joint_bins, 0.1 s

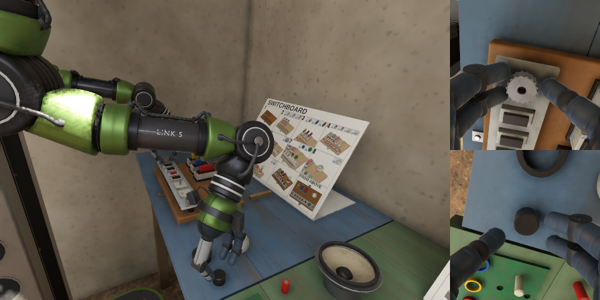R joints 17 -20 100 -25 -112 -40, 244 -316 865, 0 0 -100, 94 34 0, 34, tips 0 -26 146, 12 25 146, -12 25 146. L joints -13 -31 111 -10 -45 -162, 304 180 883, -6 -1 -100, 100 0 -6, 27, tips 0 23 145, 12 -21 146, -12 -21 146. Torso joints 806. Base. Camera 73 -599 1226, 49 79 -36, 85 -52 3

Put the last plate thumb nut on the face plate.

128 128 128 128 128 128 69 128 128 128 128 128 128 128 128 128 128 128 128 128 128 128 61 128 128 128 128 129 128 128 128 128 128 128 128 128
